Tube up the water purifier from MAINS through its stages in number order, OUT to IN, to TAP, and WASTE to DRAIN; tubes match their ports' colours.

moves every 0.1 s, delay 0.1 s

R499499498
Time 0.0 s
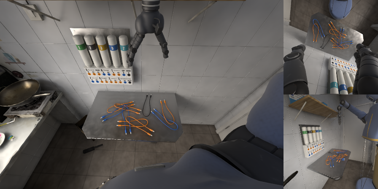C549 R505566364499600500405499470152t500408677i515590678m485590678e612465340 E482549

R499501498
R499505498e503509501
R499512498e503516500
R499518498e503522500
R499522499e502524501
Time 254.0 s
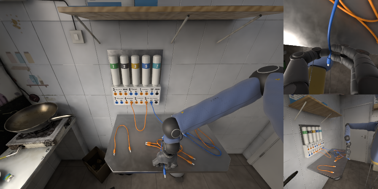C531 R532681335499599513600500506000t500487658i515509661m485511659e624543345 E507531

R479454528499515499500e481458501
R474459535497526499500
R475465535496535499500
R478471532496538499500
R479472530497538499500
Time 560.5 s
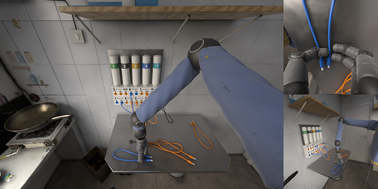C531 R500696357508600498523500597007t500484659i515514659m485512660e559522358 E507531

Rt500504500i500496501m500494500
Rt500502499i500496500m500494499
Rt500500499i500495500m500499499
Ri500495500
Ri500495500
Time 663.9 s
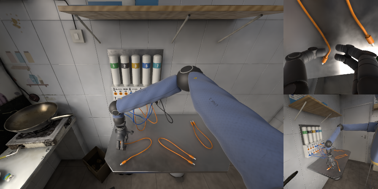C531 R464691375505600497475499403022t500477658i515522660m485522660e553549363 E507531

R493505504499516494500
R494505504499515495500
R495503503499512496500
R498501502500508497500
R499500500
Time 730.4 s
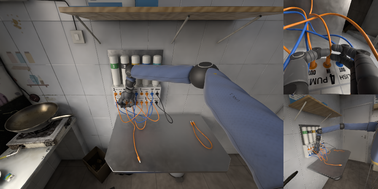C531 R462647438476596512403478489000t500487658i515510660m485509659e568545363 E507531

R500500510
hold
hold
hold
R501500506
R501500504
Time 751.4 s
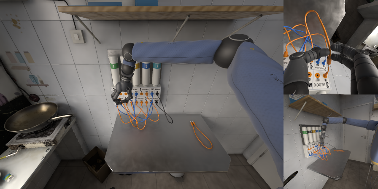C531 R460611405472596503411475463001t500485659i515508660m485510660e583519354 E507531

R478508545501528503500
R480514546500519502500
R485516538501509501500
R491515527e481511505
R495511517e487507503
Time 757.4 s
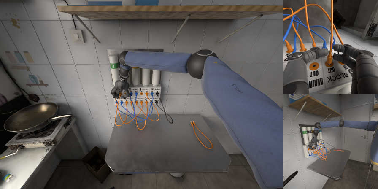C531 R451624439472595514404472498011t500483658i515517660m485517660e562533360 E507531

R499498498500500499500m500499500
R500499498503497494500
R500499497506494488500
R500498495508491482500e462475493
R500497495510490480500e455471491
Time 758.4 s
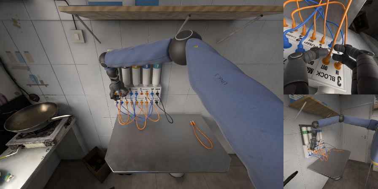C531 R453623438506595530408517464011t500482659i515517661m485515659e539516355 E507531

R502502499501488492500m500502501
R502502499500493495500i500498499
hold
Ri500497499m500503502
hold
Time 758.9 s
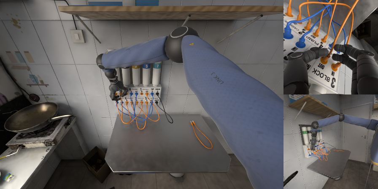C531 R454623438509594533417525451011t500482659i515517660m485515659e535513354 E507531

hold
Rm500503502
R500501498t500505500i500494500m500497501
R499500498i500495500m500496501
R499500500t500505500i500495500m500496500
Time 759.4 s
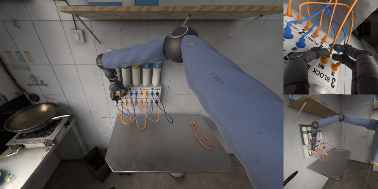C531 R453623438509594533417525451006t500485659i515515661m485513660e534513354 E507531

R500501504t500504500i500499499m500495500
R500502507t500505499m500495500
R500501509t500499500m500495500
R500501510t500502498i500495498m500497498
R500501511
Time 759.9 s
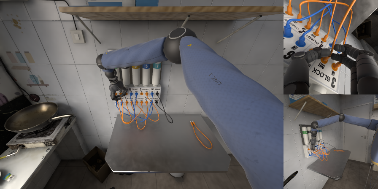C531 R453623440510594533417526450003t500488659i515517661m485511662e533514354 E507531

R501501511
R501501512
R501501512t500501500i500494498m500495498
R501501512t500501500m500494498
R501501512t500501500i500494498m500493498
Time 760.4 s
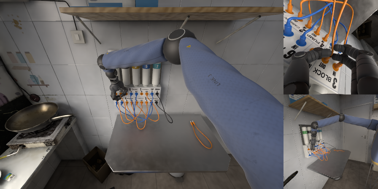C531 R454624442509594533418526449001t500491656i515515660m485514660e533515355 E507531

Rt500501500i500494498m500492497
hold
Rt500502499i500494498m500491497
Ri500493498
R500500509t500503499
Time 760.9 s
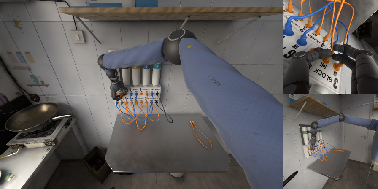C531 R454624443509594533418526449000t500492656i515514659m485514660e533515356 E507531

Rm500490497
Ri500493497m500490496
R499502506t500504498m500489496
R498503504i500492497
R497503506
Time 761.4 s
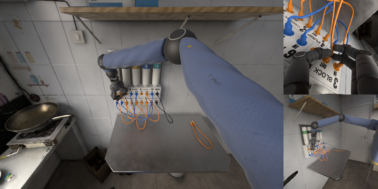C531 R454624442509594533418526449000t500492656i515514659m485514660e533515355 E507531

R497502508t500505497m500489495
R499501510t500506497i500492496
R500501511m500488495
R501501511t500506497i500491496
R502502510t500507497
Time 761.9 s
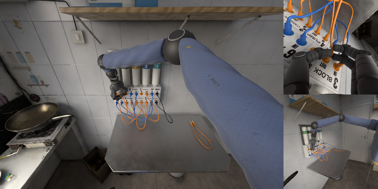C531 R454624443509594533418526449000t500492655i515513659m485513660e532516356 E507531

R501503510t500507496
R499504510t500507496i500490496m500487494
R499503510m500486494
R499502510t500508496
hold
Rt500509495i500489495m500485493
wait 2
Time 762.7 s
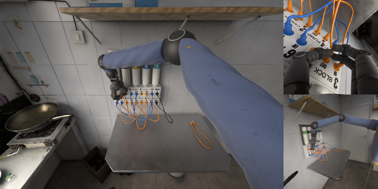C531 R454624443509594533418526449000t500493655i515512659m485513660e533516356 E507531

R499501503i500488495m500484493
R500500497
R500499497t500504497i500493497m500490495
Rt500494501i500502499m500501498
Rt500487503i500508501m500508500
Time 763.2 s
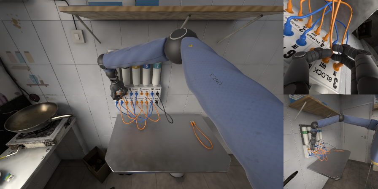C531 R454623441509594533418526449000t500491656i515512659m485512660e534515354 E507531

Rt500487504i500508501m500509501
R500500500t500491502i500506500m500508501
Ri500504500m500506501
Ri500502500m500505501
R499498497m500505502
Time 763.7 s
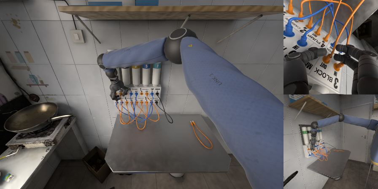C531 R454623441510594533417526450021t500478659i515523660m485520659e534515354 E507531

R499487488i500499500e502491497
R500475477t500501500e509481494
R511467464i500498500m500501501e524472492
R525468458500501500500i500498500m500498500e537469491
R546478470499502501500m500497499e546466488
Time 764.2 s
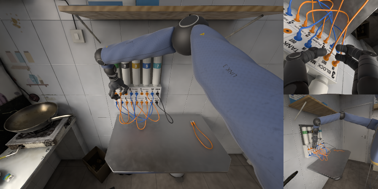C531 R458613430510594533417526451022t500478659i515522660m485524661e540506351 E507531

R561491487498503501500e551477491
R568498498496505501500e556492496
R568501502496507502500e556501498
R567501503496508502500e555504497
R567500503496508502500e553505495
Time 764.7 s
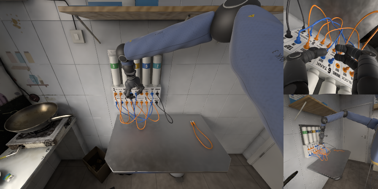C531 R490610425510595530412522457020t500478659i515521660m485521660e567495347 E507531

R566500502496508502500e550506493
R566500503497509502500e549507492
R565501503497509502500e547508491
R566501503497508502500e546509489
R566502503497508502500e545510487
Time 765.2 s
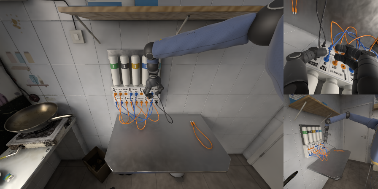C531 R526611427509597522406516470020t500478659i515521660m485521660e596497342 E507531

R565502503497509502500e542511487
R564508503497509502500e540514488
R562517503497508502500e538519490
R559528503498508502500e535524493
R555536503498508503500e532528495
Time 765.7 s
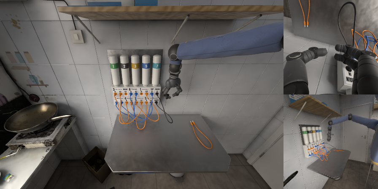C531 R561617429507599515402510484020t500478659i515521660m485521660e619503334 E507531

R549539503498508503500
R547541502498508503500e529539497
R547542502499508503500
R548542502499508503500
R550543503499508502500
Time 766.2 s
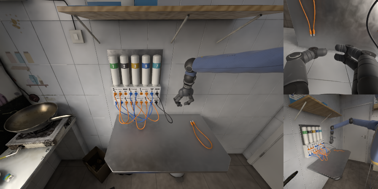C531 R588640431503599511400503499020t500478659i515521660m485521660e635519331 E507531

R548543503499507502500
R547542502500505502500e516530496
R545540502500503501500e513527496
R537531501e509521497
R526523500
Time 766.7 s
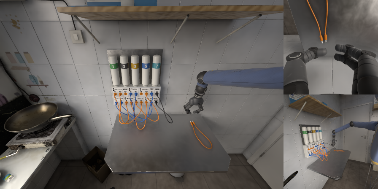C531 R614663432501600508400500509020t500478659i515521660m485521660e645535328 E507531

R513510500
hold
hold
hold
hold
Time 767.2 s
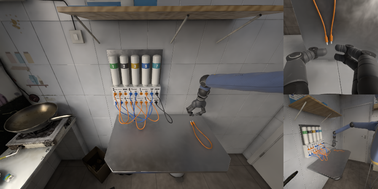C531 R619668432501600508400500509020t500478659i515521660m485521660e647539327 E507531

hold
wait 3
R497510493500499500500
R496524487500498500500
R496533483501496501500
R495534483501495501500e507520497
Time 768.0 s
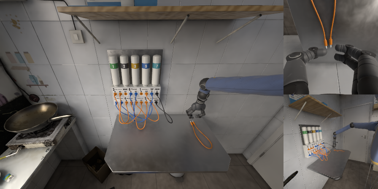C531 R618675429501600508400500507020t500478659i515521660m485521660e648541327 E507531

R495535483500496500500e503519500
R495534486500497500500e501520502
R497527492e499517503
R499522496e497515504
R499515499e497514504
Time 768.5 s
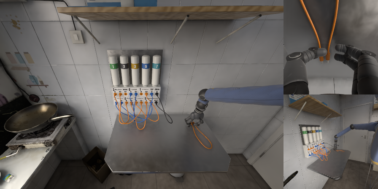C531 R617693423500600509400500501020t500478659i515521660m485521660e650550326 E507531

R499509499
hold
hold
R499501499
hold
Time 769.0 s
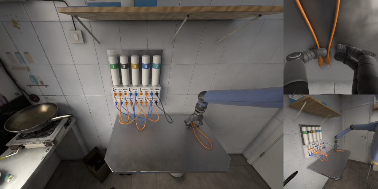C531 R617696423500600509400500501020t500478658i515520660m485521660e650553327 E507531

hold
R499500499
R499499499t500503500i500497501m500496500
R499498499t500504500i500496500m500495500
Ri500495500m500495500
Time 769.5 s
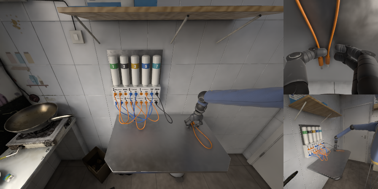C531 R617696423500600509400500501017t500479658i515519660m485519660e650553327 E507531

Rt500504500i500495500m500495500
Ri500495500m500495500
Rt500503500i500495500m500495500
Rt500504500i500495500m500495500
Rt500504500i500495500m500495500
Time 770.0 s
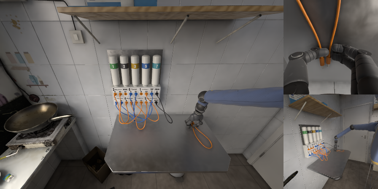C531 R617696423500600509400500501005t500484658i515512660m485512660e650553327 E507531

Rt500504500i500495500m500495500
Rt500500499i500495500m500500499
Rt500500499i500494499m500501499
Rt500502499i500499499m500498499
Rt500504498i500499498m500496499
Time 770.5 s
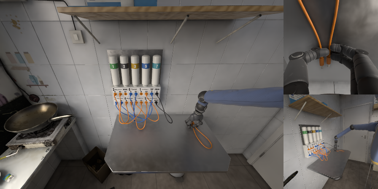C531 R617696423500600509400500501001t500484659i515507661m485510660e650553327 E507531

Rt500506498i500498498m500495498
Rt500505498
R499494499
R499489499
R499482499
